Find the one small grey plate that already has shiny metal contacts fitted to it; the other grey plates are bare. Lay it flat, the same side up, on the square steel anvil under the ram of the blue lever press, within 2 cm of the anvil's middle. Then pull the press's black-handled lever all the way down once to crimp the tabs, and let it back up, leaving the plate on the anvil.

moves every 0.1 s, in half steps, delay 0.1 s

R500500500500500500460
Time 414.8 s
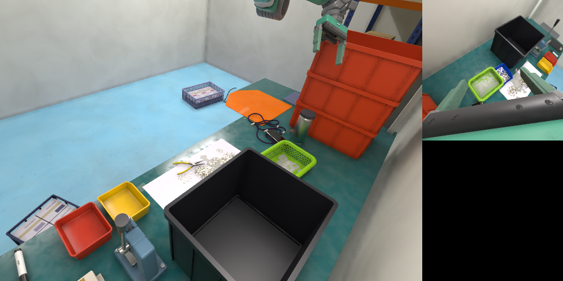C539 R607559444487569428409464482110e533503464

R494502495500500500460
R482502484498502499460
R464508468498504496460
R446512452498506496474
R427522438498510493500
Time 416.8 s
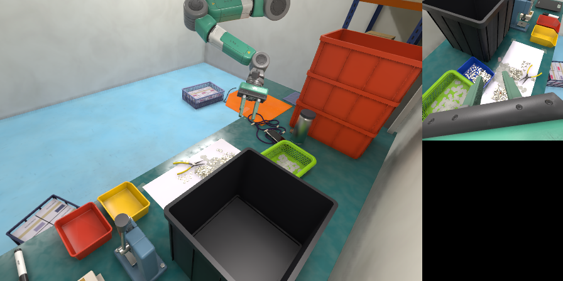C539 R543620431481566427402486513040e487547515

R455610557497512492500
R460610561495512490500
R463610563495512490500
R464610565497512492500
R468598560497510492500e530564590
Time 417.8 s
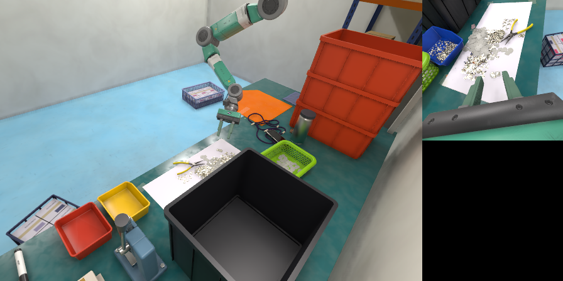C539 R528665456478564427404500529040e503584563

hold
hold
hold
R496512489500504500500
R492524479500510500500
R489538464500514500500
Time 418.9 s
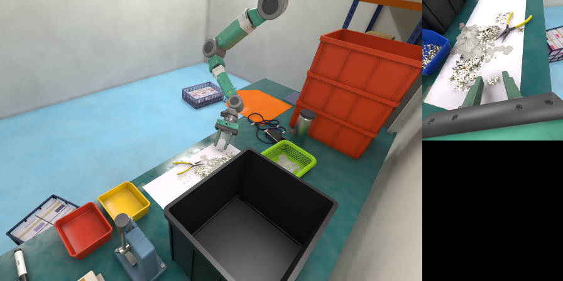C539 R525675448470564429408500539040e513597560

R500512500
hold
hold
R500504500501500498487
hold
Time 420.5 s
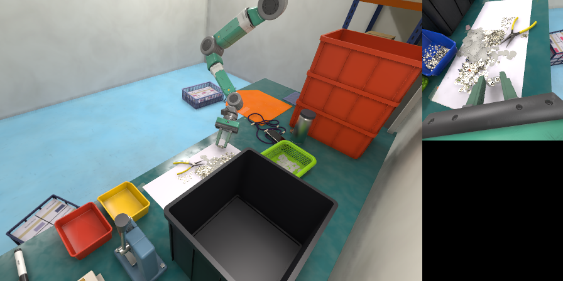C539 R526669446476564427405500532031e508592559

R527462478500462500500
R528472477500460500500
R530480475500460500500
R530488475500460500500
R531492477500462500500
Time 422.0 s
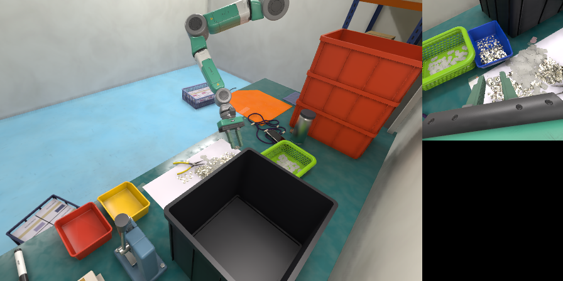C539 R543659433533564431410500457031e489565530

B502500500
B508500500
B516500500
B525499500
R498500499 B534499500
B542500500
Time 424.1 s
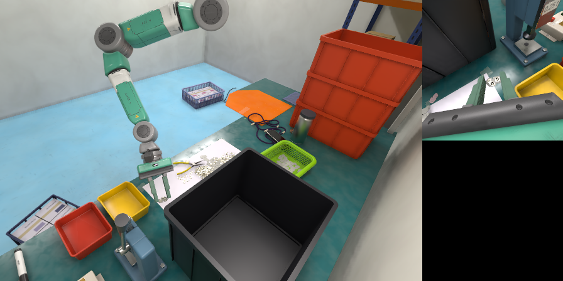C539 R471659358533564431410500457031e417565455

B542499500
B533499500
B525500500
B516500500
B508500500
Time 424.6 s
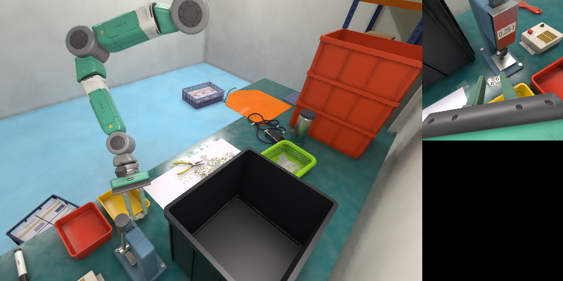C539 R457659343533564431410500457031e403565440

hold
hold
hold
hold
R500508484500502500500
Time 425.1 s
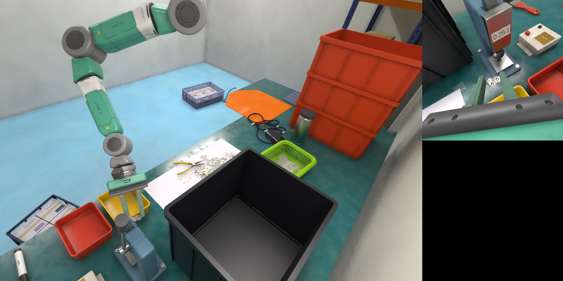C539 R456659342533564431410500457031e402565439

R499516467
R502526449500504500500
R502530440500504500500
R508532443
R508528451
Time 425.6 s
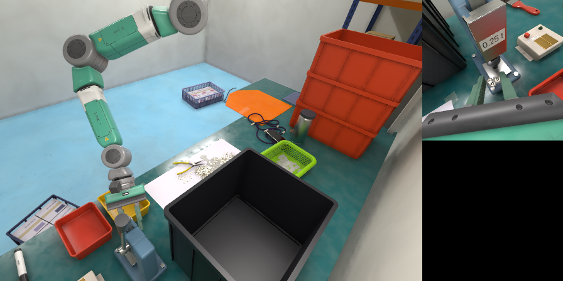C539 R456664331532564430409500459031e405570431

R508524464
R508518473
R507514480
R506510484
R504506490
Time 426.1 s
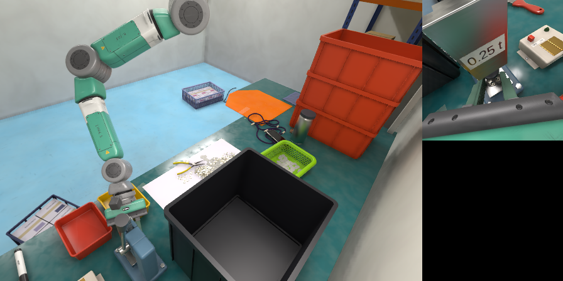C539 R458669324532564430409500459031e409575423

hold
hold
R501502498500502500515
hold
hold
hold
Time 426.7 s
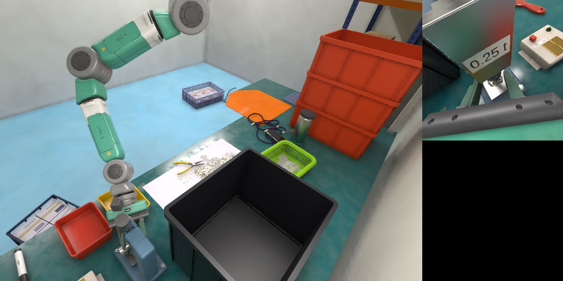C539 R459669323531564430409500460045e410576423

hold
hold
R489490509
R483478522
R477456541500498500500
R476438548500496500500
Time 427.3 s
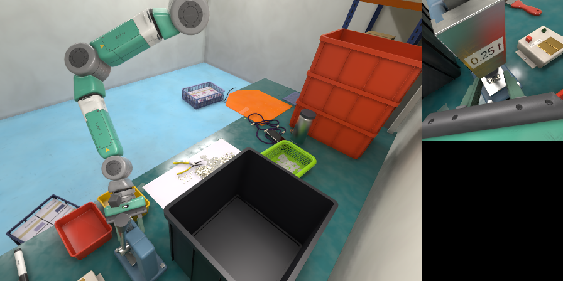C539 R457667326531564430408500460046e408574424

R478414534498490499500
R485396511497486497500
R495386485495482496500
R497382473495478496500
R499382467497478497500
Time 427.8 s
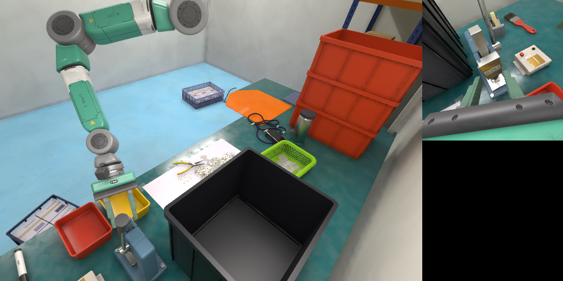C539 R453644330538563432413500451046e400554429

R498380466496478499500
R498384466495478496500
R501384466495478496500
R507386458495478496500e513416474
R520394451495480496500
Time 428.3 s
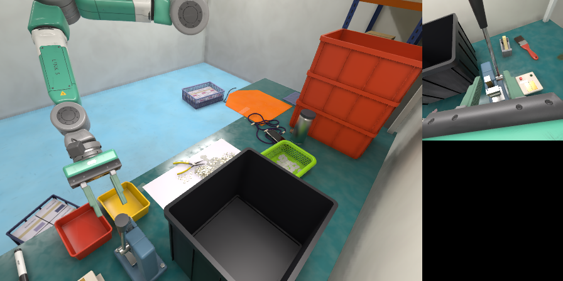C539 R453615322552560439423500436046e399530423

R537420440497484497500
R553446434498490499500
R564472431498494499500
R563488435
R552500447
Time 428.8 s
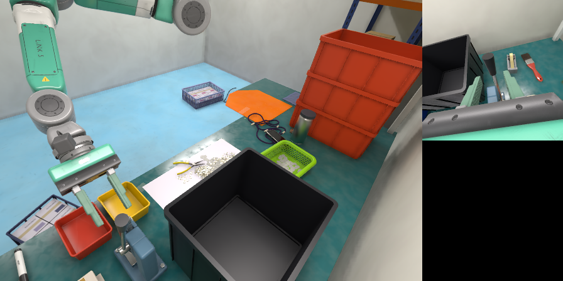C539 R464600307559558443431500428046e405518410

R537502464
R519502482
hold
hold
hold
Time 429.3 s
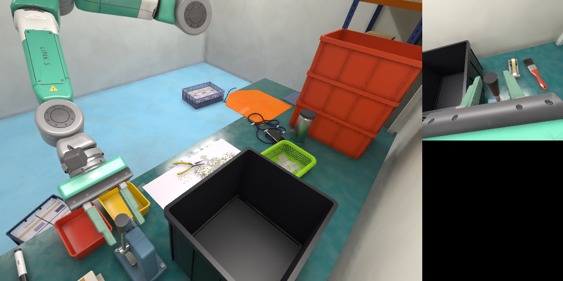C539 R471600300559557443431500428046e410519401

hold
R500502500500500500460
R500502500500500500460
R500500500500500500461
hold
hold
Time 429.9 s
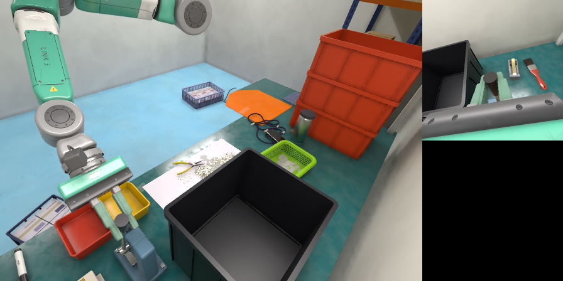C539 R471600300559557443430500428020e409519401

hold
R488496514502500501500
R472494529502500504500
R447492554506500508500
R425496576514500515500
R411506589517498517500e495420551
R404520597518498519500e498426551
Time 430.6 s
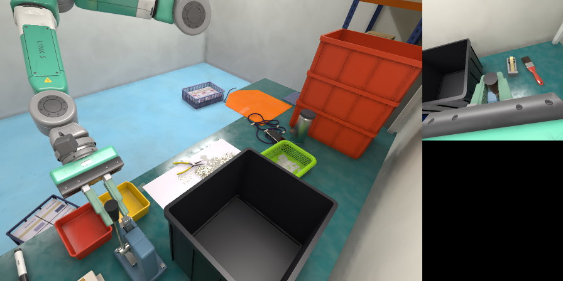C539 R463598307558557442430500429020e405518411

R403536598518496519500e499440547
R403550595520500523500e501452538
R407568591523500523500e503462524
R409582591523498525500e505468510
R413598586526500528500
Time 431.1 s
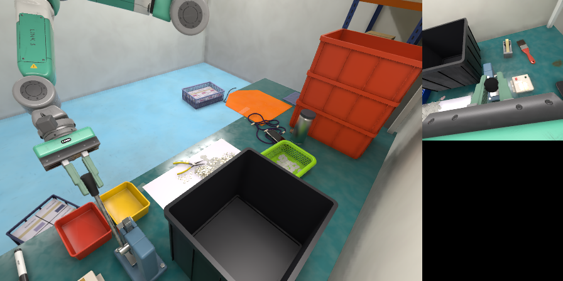C539 R443605327556562446430500428020e400516427

R425606576524500527500
R433614567523500525500
R447612554521500524500
R459598541521500521500
R472576529517500520500
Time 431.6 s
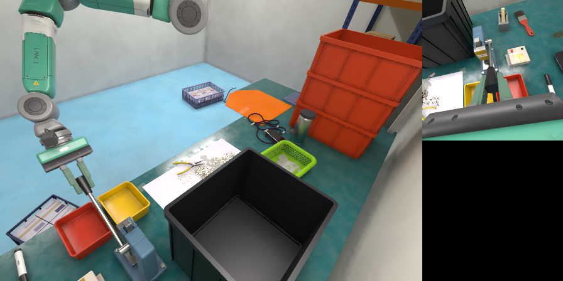C539 R428627342550572452431501428020e398523431

R480556520512500516500
R485544517509500514500
R489530512509500511500
hold
hold
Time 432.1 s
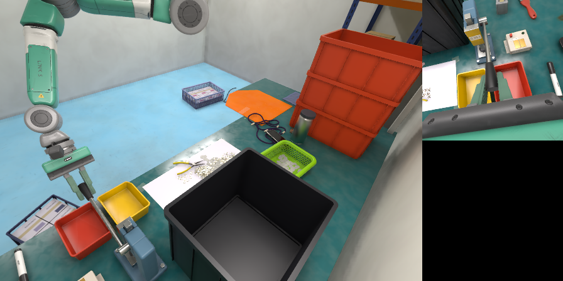C539 R425637344545578456431500428020e398526427

R493508508506500505500
R499488504505500504500
R509454492500500500500e508456491
R522418482494500495500
R539394465488500487500
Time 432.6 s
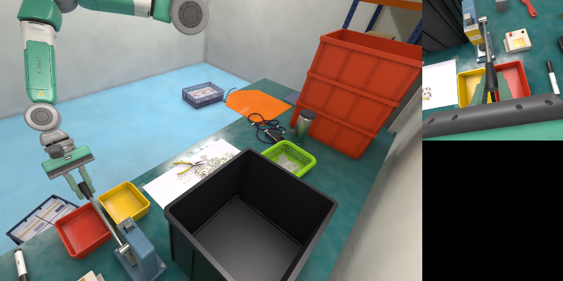C539 R425635344543580458431500428020e399521424

R548392454486502482500
R560398444485502481500
R570404436482502478500
R579414426477500477500
R587426419477500475500e493528496
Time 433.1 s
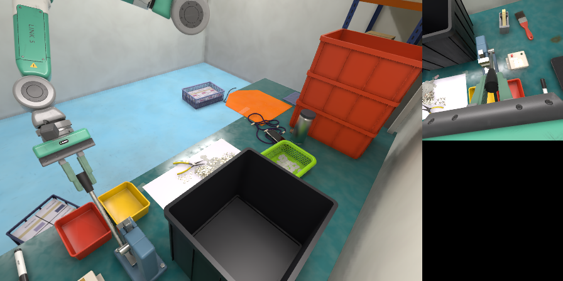C539 R436612333545578456430499428020e405505420

R594440412479500476500e494540479
R598454407477500475500e491556474
R600472404476500476500
R598488407477498475500
R583502424482498478500
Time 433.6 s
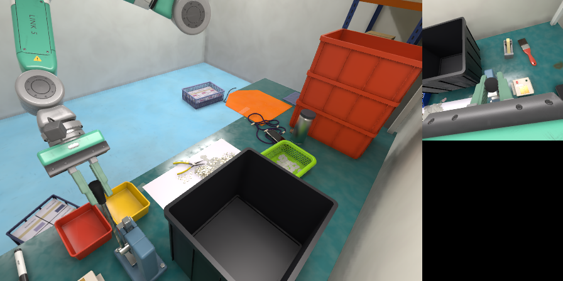C539 R456599314551569449430499429020e409504410

R563510441483500483500
R547514459486500485500
R535514469
R520512483
hold
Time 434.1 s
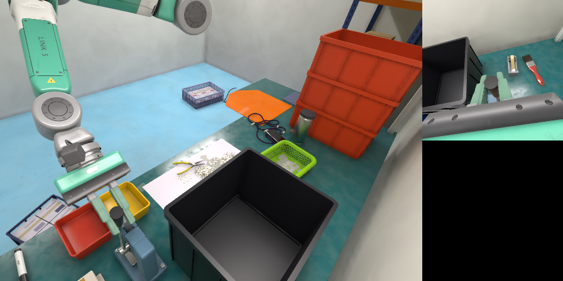C539 R469599301557561445431500428020e411514401

hold
hold
R503508500494500495530
hold
hold
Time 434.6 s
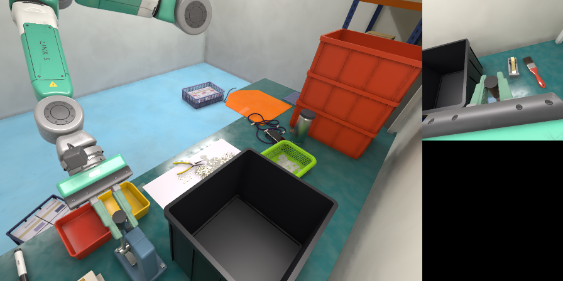C539 R470599300557560444431500428031e411516400

hold
hold
hold
R491494508498500499540
R480488520500500500540
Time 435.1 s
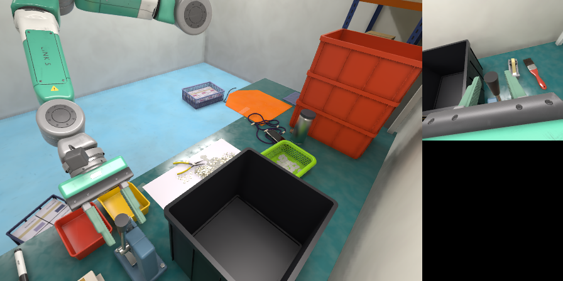C539 R471600300559558443431500428050e409519401

R463478536500500500540
R451468547500500500526
R438460558
R437458562e479460575
R437460559e485460572
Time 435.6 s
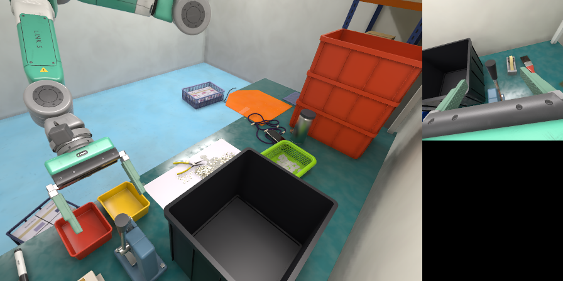C539 R461594309559557443430500428110e405514413

R444464555
R459472541
R473482527
R487492512
hold
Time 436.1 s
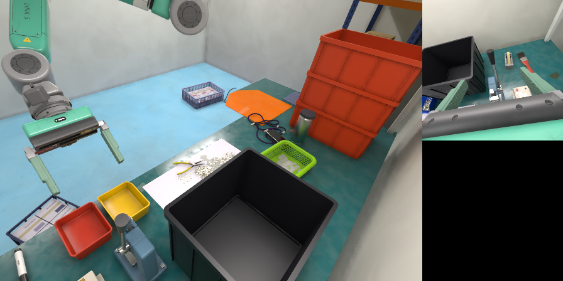C539 R449586321559557443430499428110e402507427

R500500500
hold
hold
hold
hold
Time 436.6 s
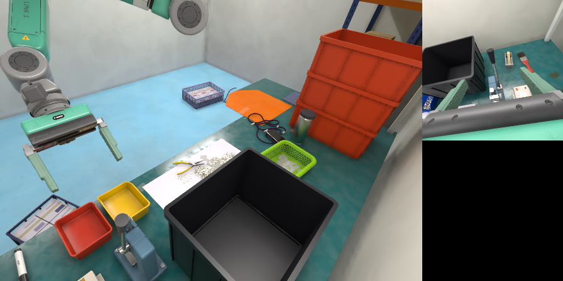C539 R449586322559557443430500428110e402507428

hold
hold
hold
hold
hold
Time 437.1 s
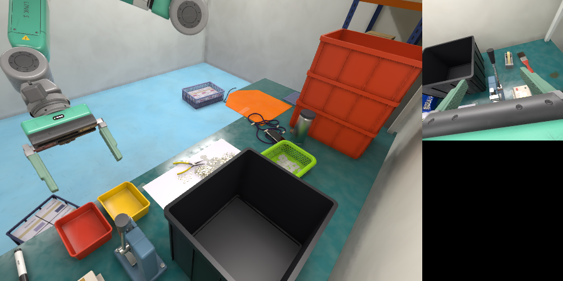C539 R449586322559557443430500428110e402507428

done
